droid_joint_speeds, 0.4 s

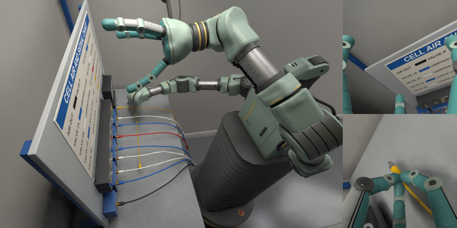R joints 69 33 -65 55 64 -117 -45, 654 -493 898, 13 -68 -72, -13 71 -70, 1, tips 0 -8 145, 9 3 146, -8 3 146. L joints 139 11 -95 67 -139 82 -51, 655 40 1536, 98 0 -17, 0 -100 0, 142, tips 0 82 147, 71 -41 147, -71 -41 147. Torso joints 359. Base. Camera 639 403 1732, -19 -65 -74, -98 20 8

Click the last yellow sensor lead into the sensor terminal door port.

[-0.03, 0.15, 0.01, 0.35, 0.04, -0.04, -0.08, 1.00, 0.000, 0.000, 0.000, 0.000, 0.000, 0.000, 0.000, 0.000, 0.000, 0.00, 0.00, 0.00, -0.01, 0.00, 0.00, 0.00, 0.00, 0.000, 0.000, 0.000, 0.000, 0.000, 0.000, 0.000, 0.000, 0.000, 0.000, 0.000, 0.000, 0.000]
